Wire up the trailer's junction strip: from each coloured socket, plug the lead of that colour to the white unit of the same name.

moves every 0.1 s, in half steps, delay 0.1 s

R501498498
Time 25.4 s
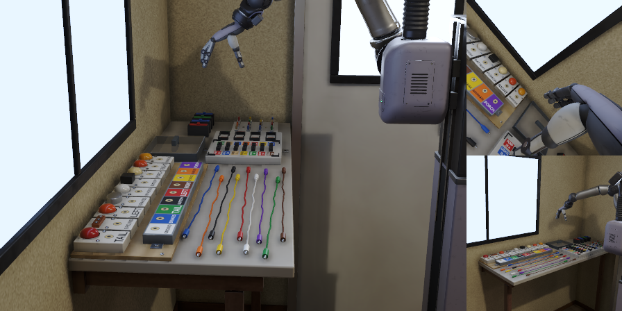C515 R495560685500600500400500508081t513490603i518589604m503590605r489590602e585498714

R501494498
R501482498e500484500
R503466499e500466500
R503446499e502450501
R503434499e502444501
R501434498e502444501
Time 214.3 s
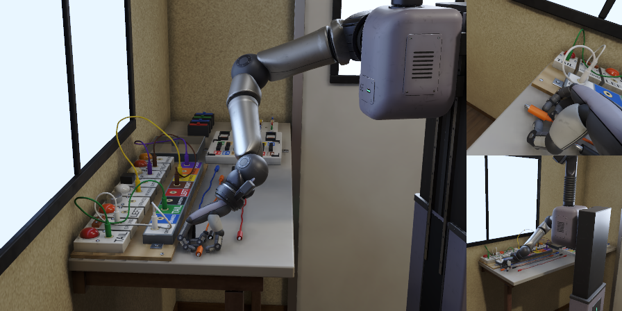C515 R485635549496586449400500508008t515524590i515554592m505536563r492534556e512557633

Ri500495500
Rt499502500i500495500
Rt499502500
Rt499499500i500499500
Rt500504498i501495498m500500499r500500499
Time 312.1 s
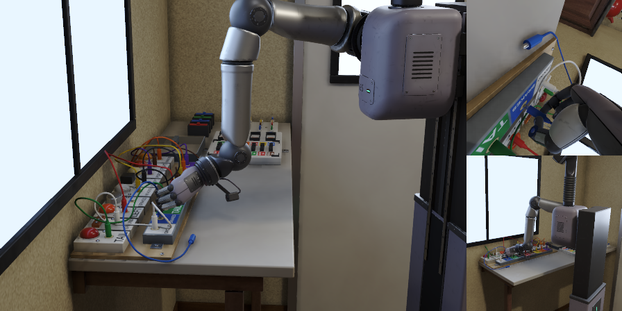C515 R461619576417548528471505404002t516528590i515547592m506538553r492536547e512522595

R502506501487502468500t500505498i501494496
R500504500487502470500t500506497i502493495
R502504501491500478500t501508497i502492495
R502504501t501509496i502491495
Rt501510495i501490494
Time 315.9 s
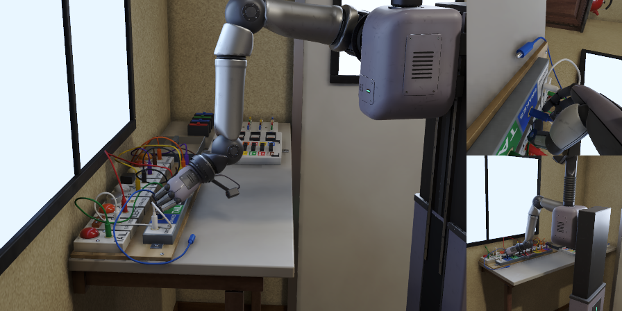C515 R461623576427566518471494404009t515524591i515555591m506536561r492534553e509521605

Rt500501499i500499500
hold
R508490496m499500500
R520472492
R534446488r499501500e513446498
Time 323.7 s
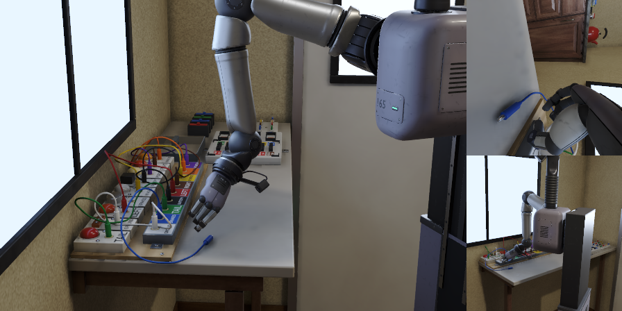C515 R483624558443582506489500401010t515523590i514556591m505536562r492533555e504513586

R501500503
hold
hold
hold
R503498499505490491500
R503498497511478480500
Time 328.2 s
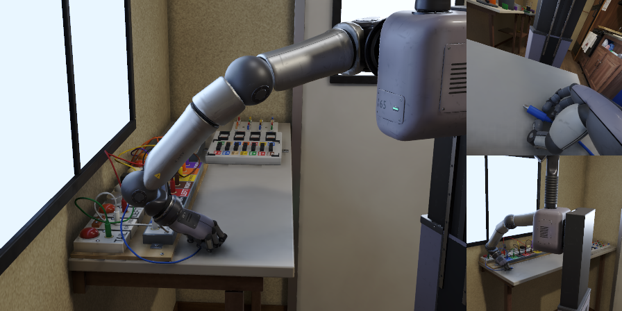C515 R488635560517586548594500467008t515525591i515554592m505536562r492533555e509547545

Ri501495500
Ri500495500
Rt499501500i500495500
Rt499500499i500497499
Rt500506497i501493496m501500498r500500498
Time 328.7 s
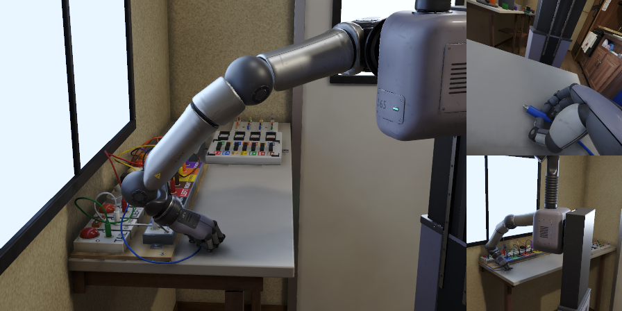C515 R489635560518586548594500467002t515527591i515548592m505536562r492533555e509547545

Rt501510495i502490494m501500497
Ri502490494r500500497
R502492501t501510496m500500497
R502466501m500500497r500500498
R500434500499502502500i502491495r500500498
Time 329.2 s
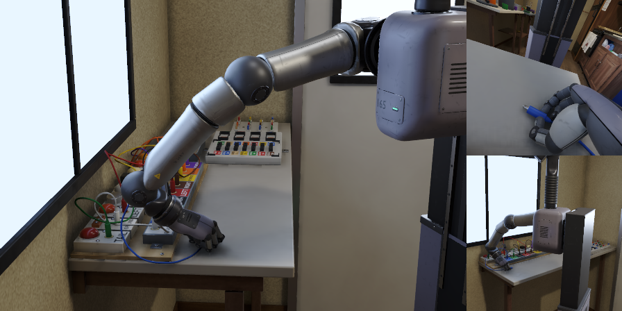C515 R488635560518586548594500467001t515528590i516547591m506536558r492533552e509547545

R496400505499508508500t500506497i501494497m500500497r500500498
R490382511496514518500t500504498i500496498r500500498e502372488
R477382526493528533500m500500497r500500498e508356503
R467396535489538545500m500501498r500501498
R460420544486546554500
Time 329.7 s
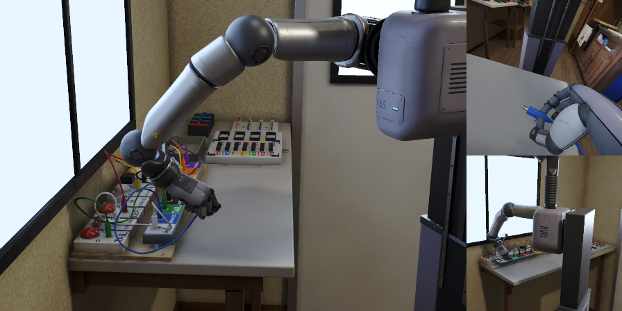C515 R486616562512589545590509458001t514528590i516547591m506536554r492534550e510529542

R456442549485550558500t501506498i501495498m500501499r500501499
R454460548486552561500i501494497m500501499r500501499
R454470550486552561500
R454476548486552561500t501504498i501496498r500501499
R456478549486550561500
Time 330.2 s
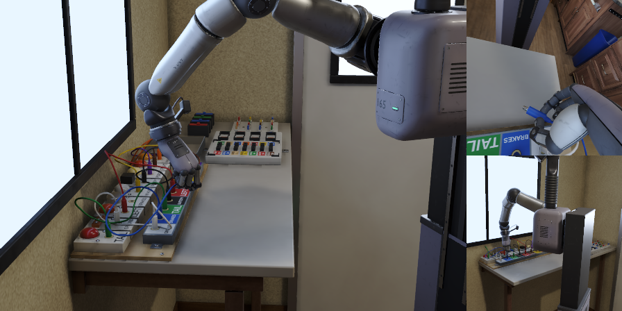C515 R476607571490593535563533430002t515528590i516547591m506538553r492535548e512508549

R456480549486550561500r500501499
R456480549486550561500
R454482548485552563500e513440618
R455482546486550561500
R460482544487546557500
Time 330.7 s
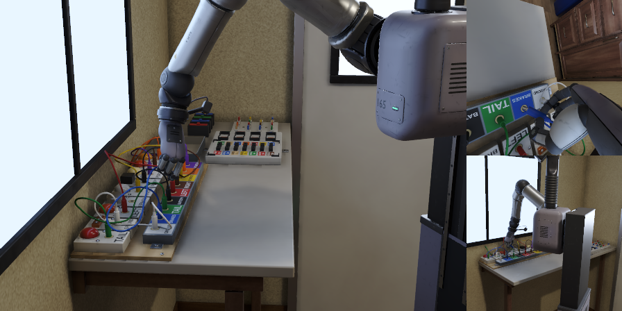C515 R465603580463587533519542411002t515528590i516547591m506538553r492536547e513496564

R468484538488542549500e523480651
R471486535489542545500e511494580
R468486538488544547500
R459484541488548555500
R452482547488550561500
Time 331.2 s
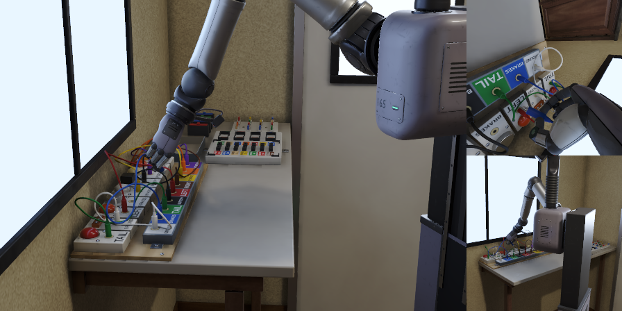C515 R458600588447576538479532408002t515528590i516547591m506538553r492536547e516491586

R449484552489552564500t501505498i501495498
R450494555489554564500t501507497i501494497
R452512554488550559500t501508497i501493496
R456538549491544552500t501509496i501492495
R463562540493534540500t501510496i501491495
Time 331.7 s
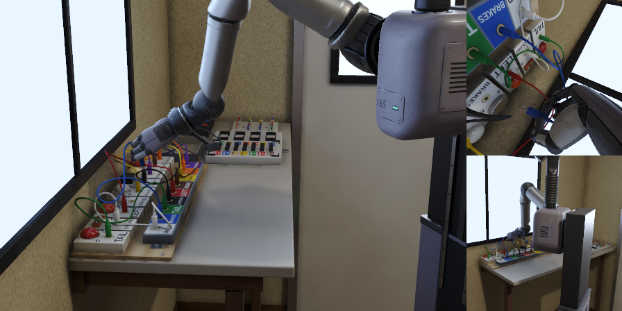C515 R448599597436556553441507420002t515528590i516547591m506538553r492536547e510500577

R475578530t501511495i502490494
R485582520497510514500i502490495
R492576512t501509496i502491496
R496562507t501506497i501494497
R497538503t501505498i501495498
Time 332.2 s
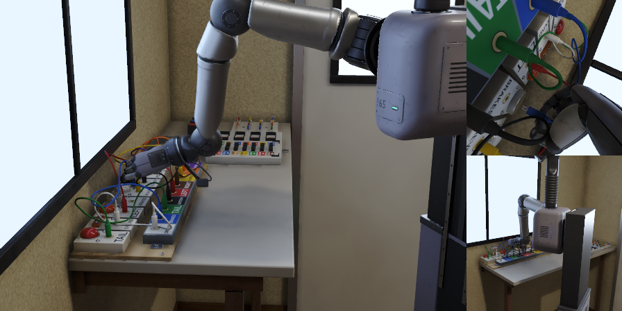C515 R443613603435548559431496427002t514528590i517546592m506538553r492536547e502519579

R500518500
hold
hold
hold
hold
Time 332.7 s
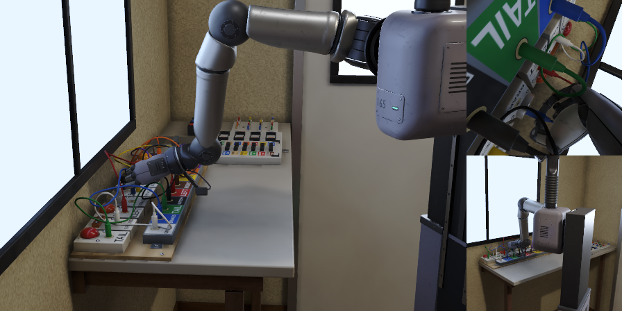C515 R442617603435548559431496427002t514528591i517547592m506538553r492536547e501524579

hold
hold
R503496499
hold
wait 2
R501500498493500508500
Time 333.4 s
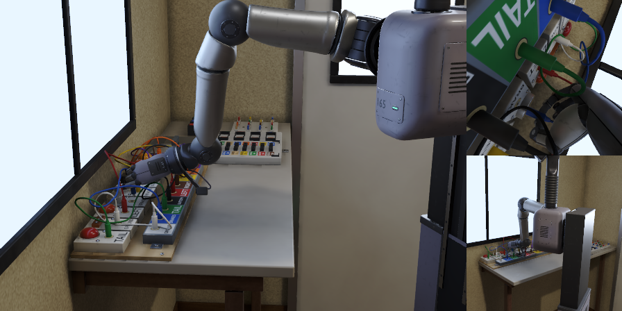C515 R442617603435548559432496427002t514528591i517547592m506538553r492536547e501524579

R499504497487500515500
R498504499487500515500
hold
R500498500496500505500
hold
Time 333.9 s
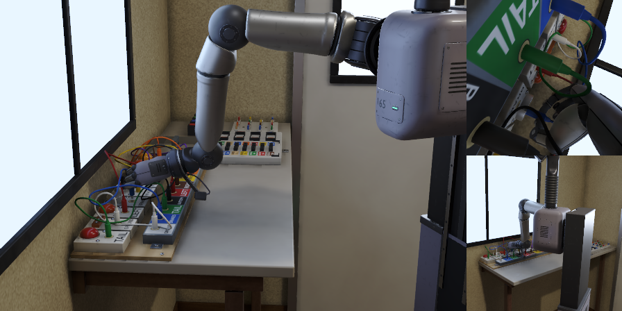C515 R442617603432547556432487428002t514528591i517547592m506538553r492536547e501526582

R503498499
hold
R503500499
R501502498
R501504498
R501508498
R503510499
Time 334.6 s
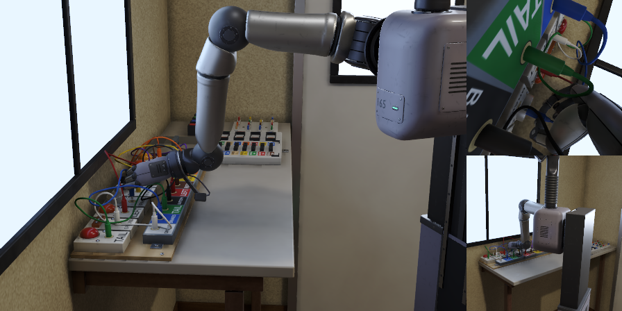C515 R442618603431547556432486428002t514528591i517547592m506538553r492536547e501527582

R503510499498500499500
R503508499493500496500
R503508499487498489500
R503506499480496483500t501506498i500494497e505482529
R502506501477496480500t501508497i500493496
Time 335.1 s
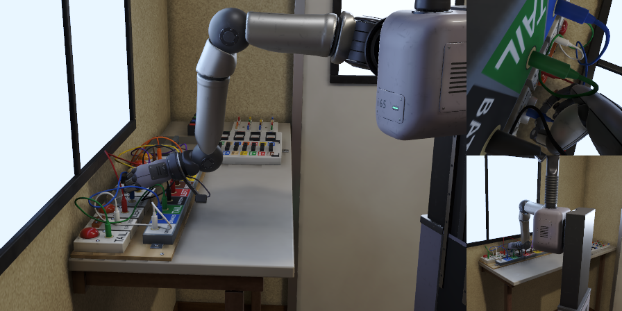C515 R442620603433551554432486428002t514528590i517547592m506538553r492536547e501528582

R502504501476494477500t502509496i501492495
R502504501482496483500t502510496i501491495
Rt503511495i502490494
Rt503512494i501489493
Ri502489494
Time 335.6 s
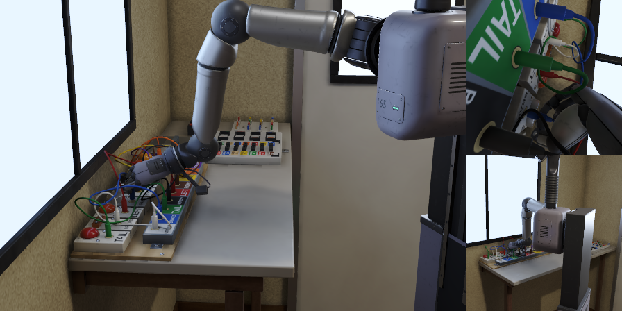C515 R442621603438564545432484428002t512528591i515546592m506538553r492536547e502524588

hold
hold
hold
R502504501498500499500t503514492i501487491
R502508501496500501500t505521487i503480485m500500501r500500501
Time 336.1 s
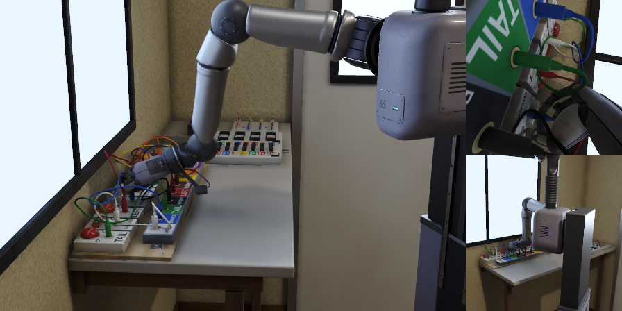C515 R442621603438564545432484428001t513528590i517547592m506538553r492536547e502524588

R502510501493500502500t506525483i504477481
R504514501493500502500i505477480
R504514501492500504500t507525482
R502518501494500504500m500500499r500500499
R502516501494500504500t507526482
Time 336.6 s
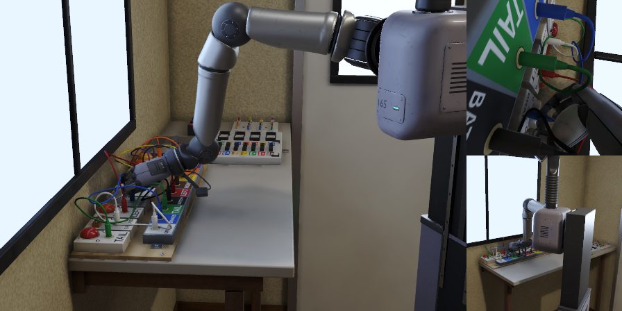C515 R442622603437565542432481429001t512529591i516547592m506538553r492536548e502526589

R504516501494500504500
R502516501497500501500
R501516498503500497500
R499512497507500492500
R499506496511500487500
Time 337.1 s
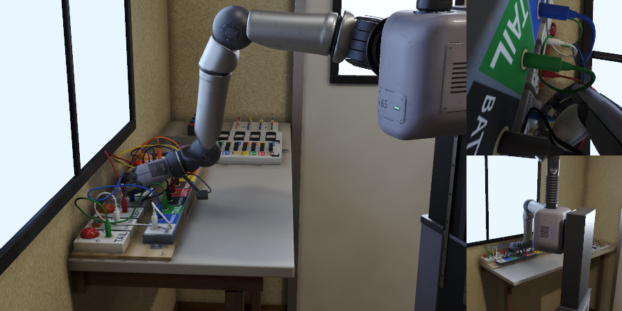C515 R442623603435564541433477429000t511529590i515547593m506538552r492536547e502528590

R499502497510500489500
R499500497510500491500
Ri506476479
hold
hold
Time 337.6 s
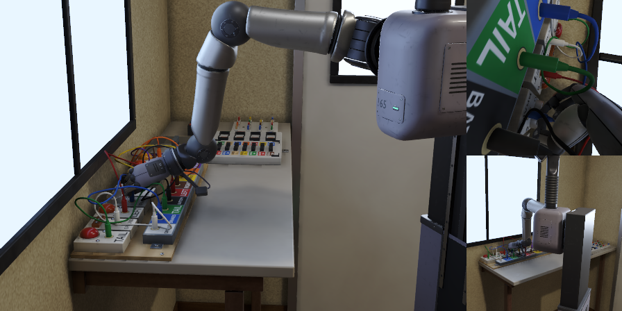C515 R442623603439566545432486428001t511529591i515547593m506538552r492536547e502525588

hold
R501500496491498490500
R501500496483496482500
R501500498483496482500
hold
hold
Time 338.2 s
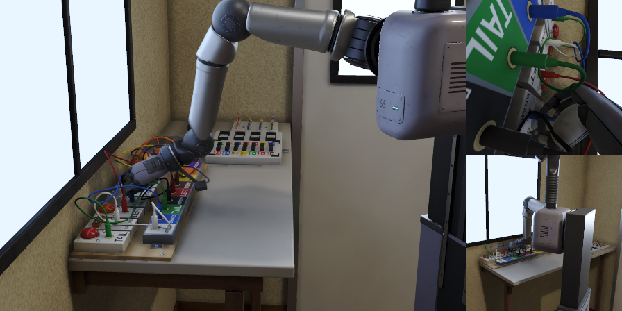C515 R442623603444573539432486428001t511529591i515547593m506538552r492536546e503523590

hold
R501502496499500497500
hold
hold
hold
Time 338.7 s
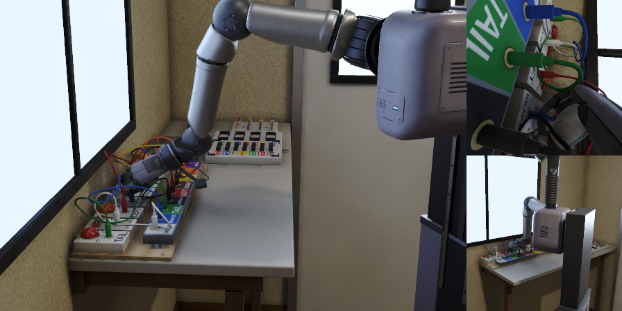C515 R442623603445574538432486428001t511529591i515547593m506538552r492536546e503522591

hold
Rt506520488i504482486m500499502r500499502
Rt504506497i501496495m500498506r500498505
R504502495t503496500i499507499m500500507
Rt504494500i499509499m500500508r500499505
Rt504493501i499510500r500499507
Rt502495500i499505500r500500507
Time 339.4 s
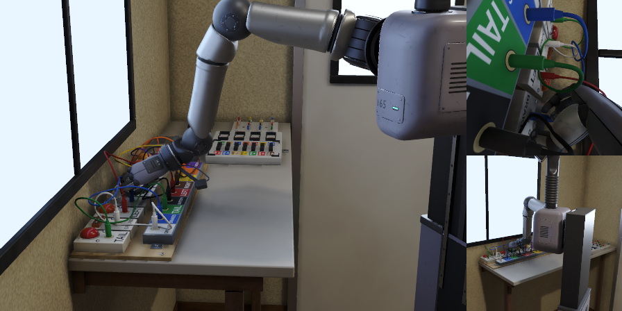C515 R442623602445574538432486428005t513527590i515551591m506537559r492534551e503522591

R500498500t500499500i500501500r500500506
Rr500501504
hold
R501494496
R510478489m499500500r500501500
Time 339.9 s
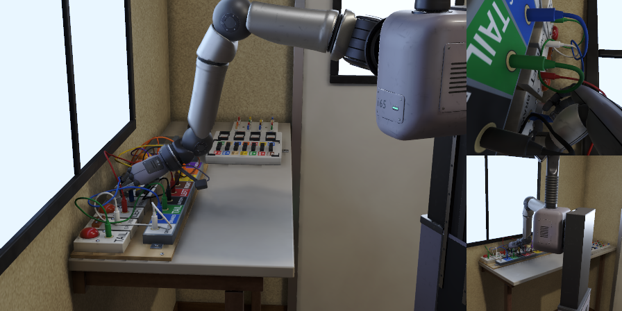C515 R443623602445574538432486428011t515523591i515556591m506537562r492534558e503523591

R520456477
R532426468
R540402463r499500499
R556390466499500497500
R574392474498500493500r500499498
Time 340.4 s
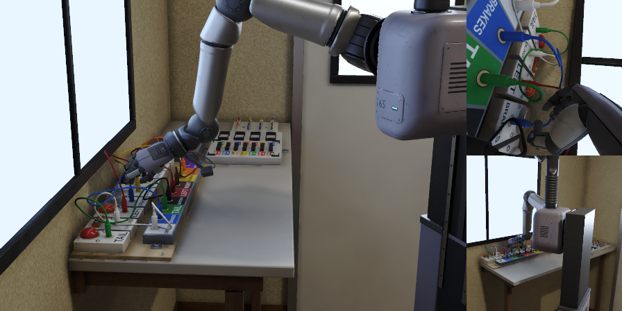C515 R447612598445574538432486428010t515523591i515556591m505537562r491534557e505513588

R599416487496500486500
R613444498496500482500
R592472502497500484500
hold
R523496499
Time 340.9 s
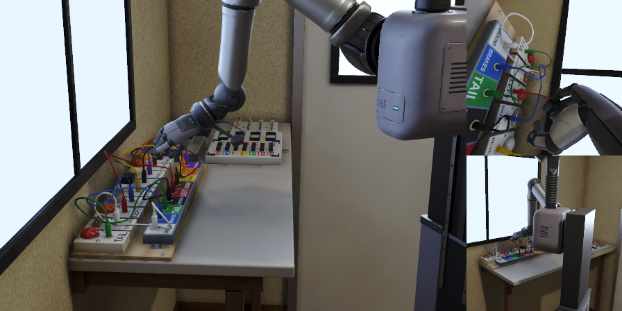C515 R465599596451580536431490428010t515523591i515556591m505537562r492533556e514494588

hold
hold
hold
R544494502498500493500t499495500i499504500e516484514
R587488506496498486500t498488501i498512500
R622484507494498479500t498483506i498520508
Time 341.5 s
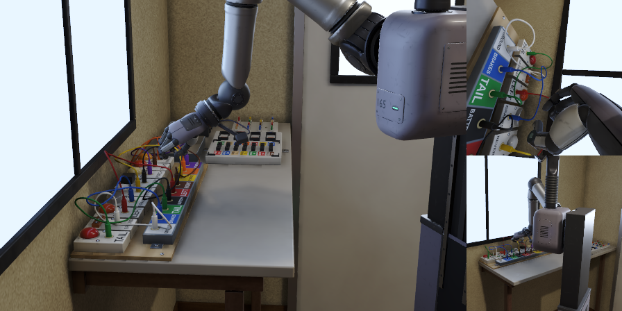C515 R466599596453580536431491428010t515523591i515556591m505537562r492533556e516492588

R632482509495498477500t499483508
R618486506494500479500
R594488504496500482500
R559494501
R532496500
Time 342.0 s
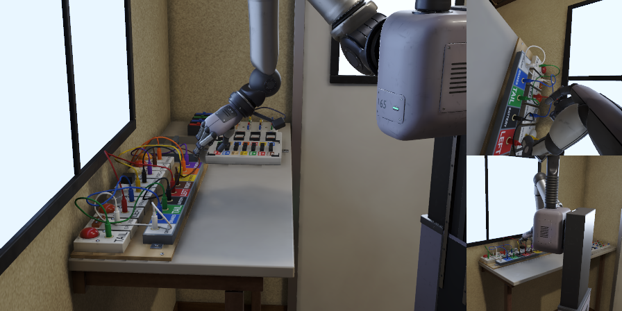C515 R488596598463587533431498428040t513503599i512576599m505537562r492533556e524484591

hold
hold
hold
hold
hold
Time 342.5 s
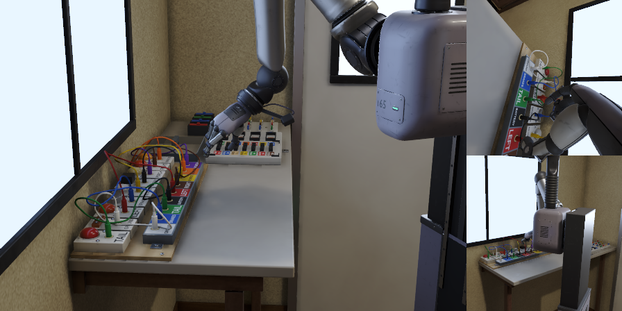C515 R494596598466588532431500428042t513502599i512576599m505537562r492533556e525483592

hold
hold
hold
hold
hold
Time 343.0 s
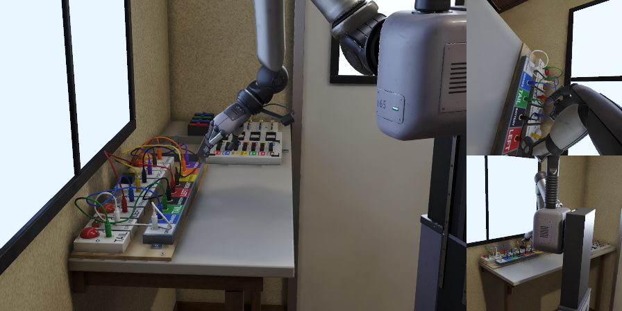C515 R494596598466588532431500428042t513502599i512576599m505537562r492533556e525483592

done
